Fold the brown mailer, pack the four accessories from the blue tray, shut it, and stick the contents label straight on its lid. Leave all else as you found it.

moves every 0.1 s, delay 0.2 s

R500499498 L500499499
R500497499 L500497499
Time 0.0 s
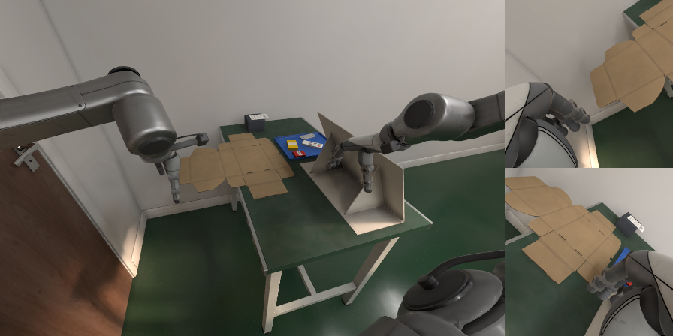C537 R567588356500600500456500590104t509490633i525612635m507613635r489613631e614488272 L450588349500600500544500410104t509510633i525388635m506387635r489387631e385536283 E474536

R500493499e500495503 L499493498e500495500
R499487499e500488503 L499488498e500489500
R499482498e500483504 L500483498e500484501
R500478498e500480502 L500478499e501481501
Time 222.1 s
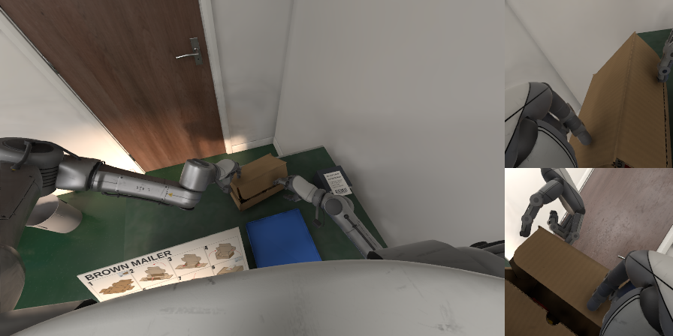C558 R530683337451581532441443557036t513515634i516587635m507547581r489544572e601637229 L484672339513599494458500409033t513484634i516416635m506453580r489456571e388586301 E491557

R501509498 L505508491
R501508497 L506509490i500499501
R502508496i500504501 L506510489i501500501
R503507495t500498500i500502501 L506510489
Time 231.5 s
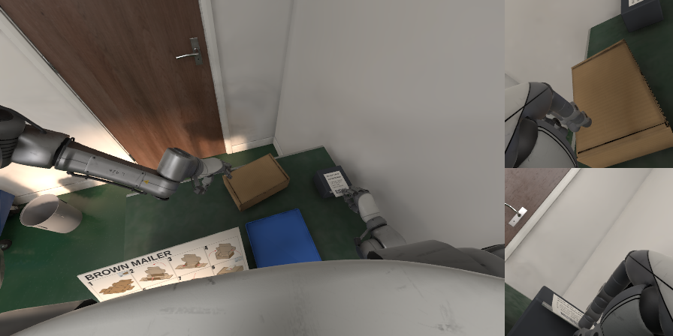C558 R597689335483569570483428567000t517543634i518559635m507547577r489543569e607628209 L468668336494600494429491430104t509510633i525392636m507388636r488387631e383565305 E491557

Rt501514495m500500497r500501497
Rt501514495m500500497r500501497
Rt501514495m500500497r500501497
Rt501514495m500500497r500501497
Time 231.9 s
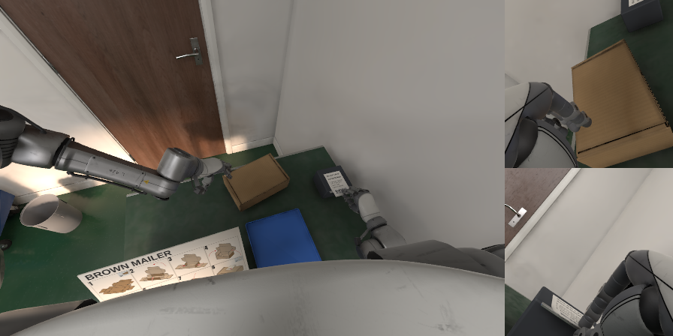C558 R597689335483569570483428567000t517543634i518559635m507548573r489544565e607628210 L468668336494600494429491430104t509510633i525392636m507388636r488387631e383565305 E491557

R499496499t501514495m500500497 L505501504498503501500t501494501i500499499m500503500r500503500
R499488501t500514495m500501498r500501499 L514504513495507502500t501491501i500502499m500506500r500507500
R498483503t500513495i503483493m500501498r500502499 L521506519493510503500t502489501i500505499m500509500r500509500
R498481504t500513495 L524505521493512503500t502490500i500506499m500510500r500510500
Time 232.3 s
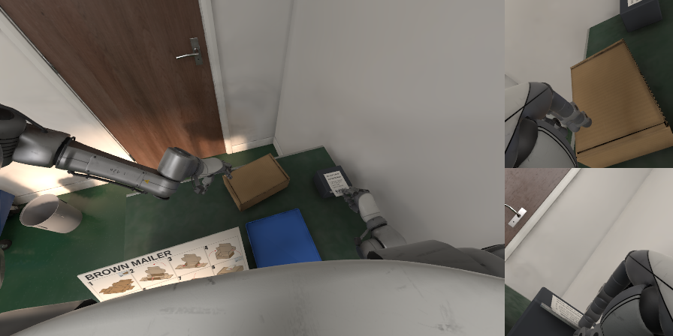C558 R597688335483569570483428567000t517544633i518558635m507548569r489545561e607628209 L469669337494600493428490431101t509509633i524393637m507389636r488388631e385564306 E491557

R498480505t500513495 L524505521493512503500t502490500i500507499m500511500r500510500
R497480506t500512495 L522505521493511503500t502491500i500508500m500511500r500510500
R497481507t500512495 L517503517495509503500t502491500i500509500m500511500r500510500
R497482509t500512496 L508500508t502490500i501510500m500510500r500511500
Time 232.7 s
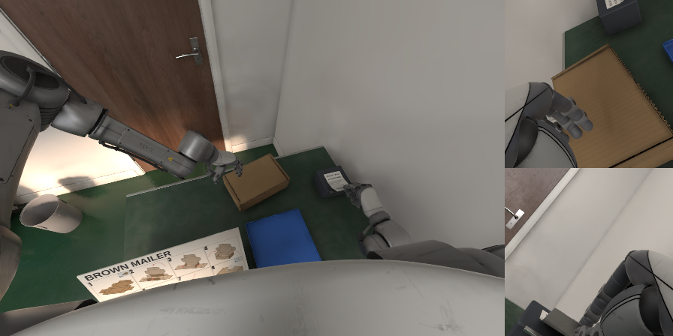C558 R596681337483570570483428568000t518545633i518556635m507549568r489547560e607627207 L478672345487598483418480446077t511494634i524401636m507401635r488401631e406554319 E491557

R496480509t500512496 Lt501491500i501511500m500510500r500511500
R495476508t500512496 Lt501491500i500511500m500510500r500511500
R494472508t500512495 Lt500498500i500505500m500505500r500505500
R494468508t500512495 Lt500498500i500505500m500504500r500504500
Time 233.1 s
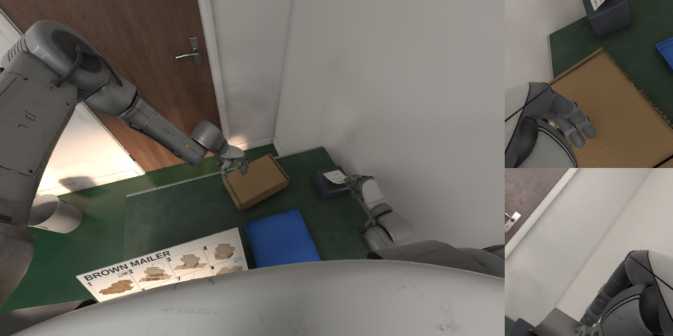C558 R595673341483570570483428568000t518545633i518556635m507549567r489547560e607627208 L482673350483596480415475454052t513482634i525414636m507415636r489415631e421548324 E491557

R485470508500498500500t500512495 Li500502500m500501500
R469477508500497500500t500512495 Lt501491498i499506499m500503499r500501500
R456485507501496500500t500512496 Lt500498500i500501500m500501500
R448491506501495500500t499512496 Lt500496499i500503499m500502499
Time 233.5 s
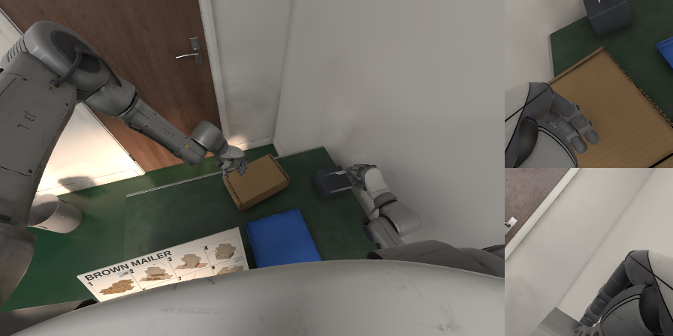C558 R592661345482570569482429568000t518545633i518556635m507549567r489547560e610626209 L483673350483597480415476454041t514479634i525421636m507422636r489422631e422548325 E491557

R445495506500495500500t499512496 Lt500502501i500499500m500499500
R446497506500495500500t499512495 Lm500499500
R447497506500494500500t499512495
R447497506501494501500t499512495 Lt500501500
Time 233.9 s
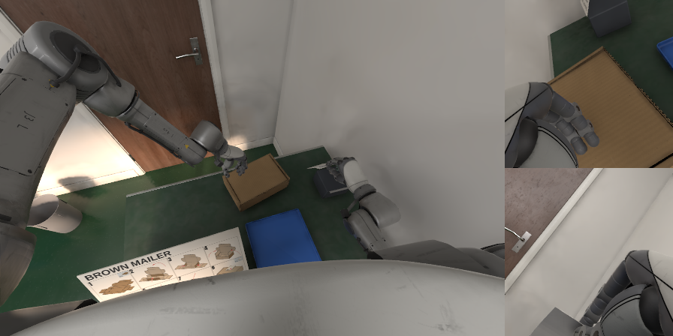C558 R571657348478570568478428566000t518545633i518556635m507549567r489547560e601633212 L483673350483597480415476454034t515474634i525425635m507423635r489422631e422548324 E491557

R447497505501495501500t499512495 Li500499500
R446497505500495500500t499512495
R446496506500494500500t499512495
R447497506500494500500t499512496
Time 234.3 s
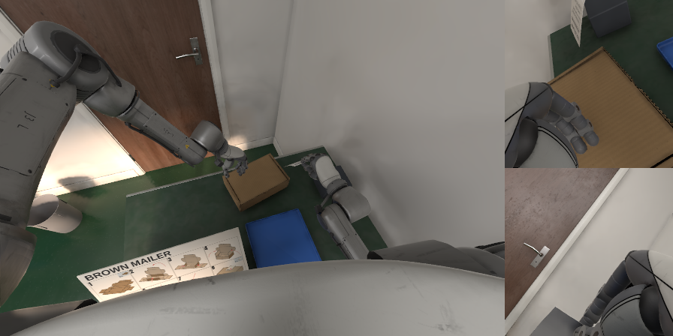C558 R547656351473569567473428564000t518545633i518556635m507549567r489547560e589639218 L483673350483597480415476454037t514476634i525423635m507422635r489422631e422548324 E491557

R447498505500495500500t499512496
R447500505500495500500t499512496
R457511503500495500500t499512495
R475528500t499512495
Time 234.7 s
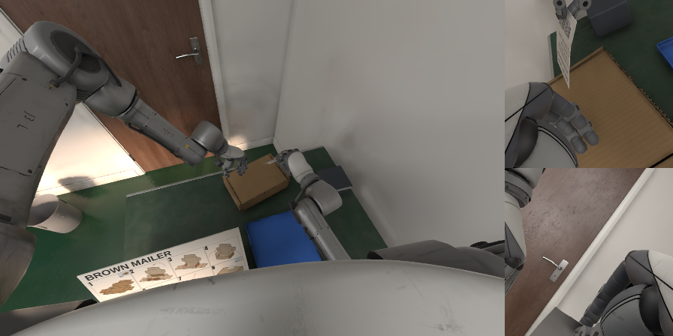C558 R524656354468570564468428562000t518545633i518556635m507549567r489547560e577644225 L483673350483597480415476454038t514476634i525422635m507422635r489422631e422548324 E491557

R491536496500498501500t499512495
R501535492t499512495
R506530489t499512495
R507525487t499514495
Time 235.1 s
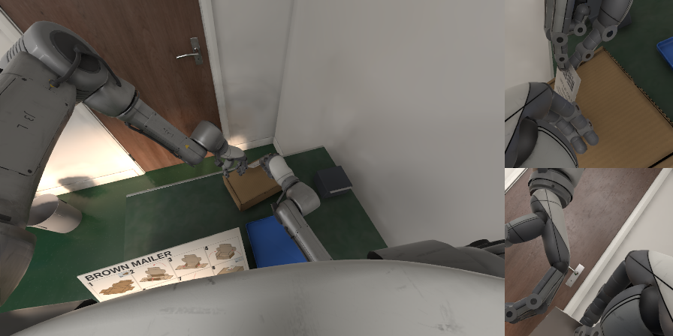C558 R512666355465570563465428560000t518545633i518556635m507549567r489547560e570645228 L483673350483597480415476454038t514476634i525422635m507422635r489422631e423548324 E491557

R506517489t499514495
Rt499514495
Rt499513495
Rt499513495
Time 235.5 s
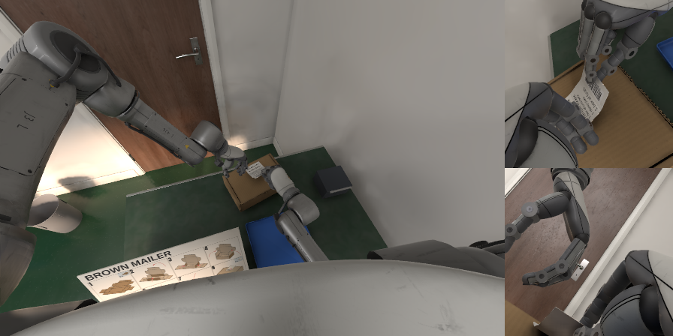C558 R514677351464569562466428560000t518544633i518556635m507549567r489547560e571645225 L483673350483597480415476454038t514476634i525422635m507422635r489422631e422548324 E491557

Rt499513495
R500499498500501500500t499513495
R501499497500502500500t499513495
R501499497500502500500t499513495
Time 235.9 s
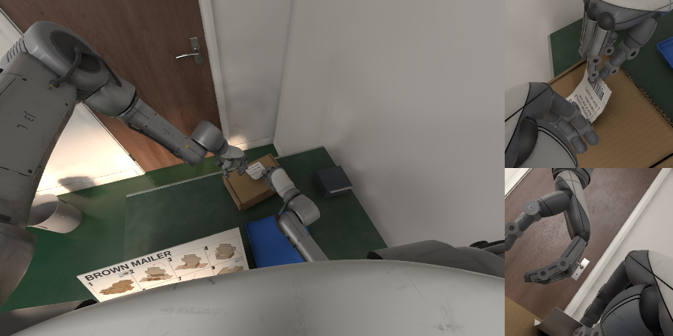C558 R514677351464569562465428560000t518544633i518556635m507549567r489547560e572645225 L483673350483597480415476454038t514476634i525422635m507422635r489422631e422548324 E491557

R501499496500502500500t499513495
R501502496t499513495
R501507497500501500500t499513495
R501510497t499513495 L500499499
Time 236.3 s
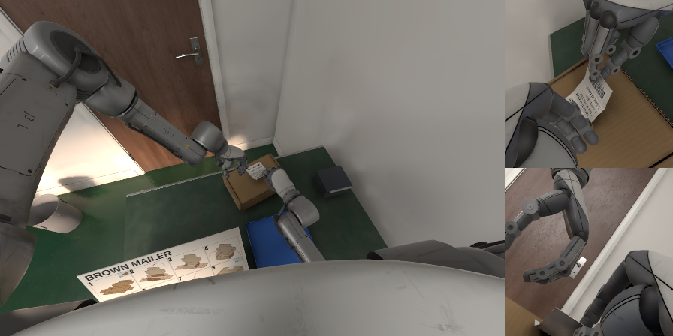C558 R515677350466570563467428561000t518544633i518556635m507549567r489547560e569645223 L483673350483597480415476454038t514476634i525422635m507422635r489422631e422548324 E491557

R501511497t499513495
R501508497t499513495
Rt499513495
R500500499t499513495
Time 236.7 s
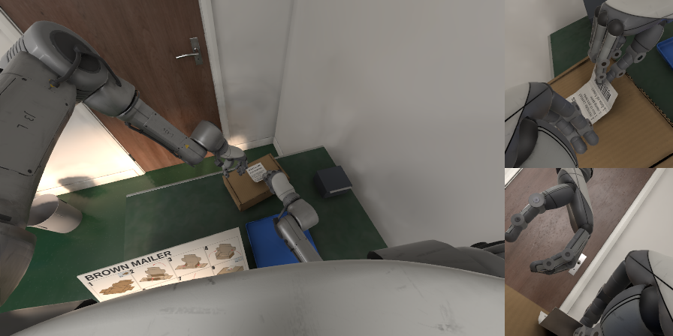C558 R515681349466570563468428562000t518544633i518556635m507549567r489547560e568645222 L483673350483597480415476454038t514476634i525422635m507422635r489422631e422548324 E491557

Rt499513495
Rt499513495
Rt499513495 L510503503500497500500
Rt499513495 L528510511501493499500
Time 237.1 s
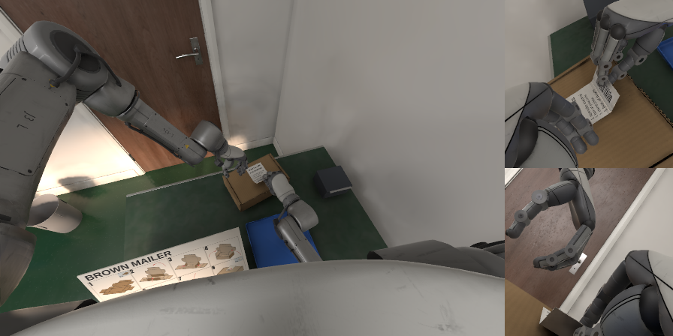C558 R515682349466570563468428562000t518544633i518556635m507549567r489547560e568645222 L483673350483597480415476454038t514476634i525422635m507422635r489422631e422548324 E491557

Rt498513495 L542515517501490499500
Rt498513495 L546517518501489499500
Rt498513495 L536515514501491499500
Rt498513495 L517514506
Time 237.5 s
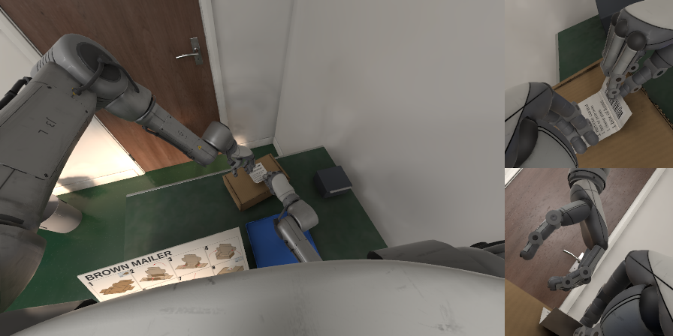C558 R516682349466570563468428562000t518544633i518556635m507549567r489547560e568645222 L494677354486597479419476446038t514476634i525422635m507422635r489422631e431554326 E491557

Rt498513495 L503512500502499500500
Rt498513495 L499512499
Rt498513495 L499510499
Rt498514495
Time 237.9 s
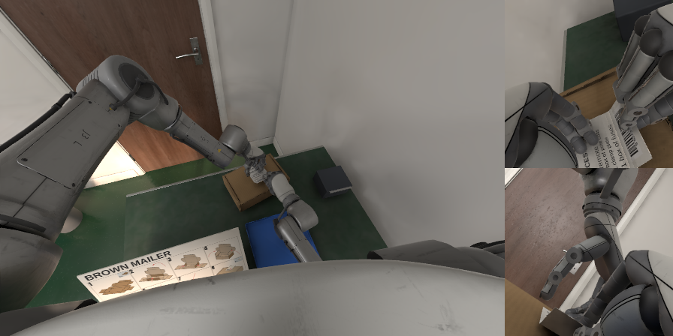C558 R515682348466570563468428562000t518544633i518556635m507549567r489547560e567645222 L503683358488597478423477440038t514476634i525422635m507422635r489422631e439562325 E491557

Rt499507497i501493497 Li500497501m500497502
Rt500500499i500499500
Rt500499500i500501500 Lm500496502
Li501495501m500495502r500498501
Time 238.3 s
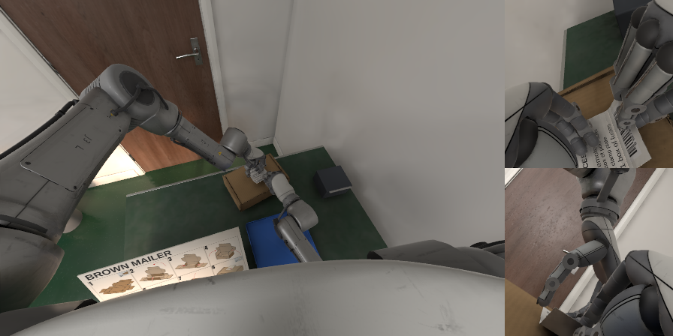C558 R515682349466570563468428562000t518544633i518556635m507549567r489547560e568645223 L503685359489597480423478440035t514476634i525425634m507425634r489423631e439565325 E491557

Rt500499500i500501500 Li501495502m500494503
Ri500502500 Li501494502r500497501
Rt499496500i499506500m500500501 Lm500493503
Rt498491500i498511501m500500502r500498505 Li501493501r500497500
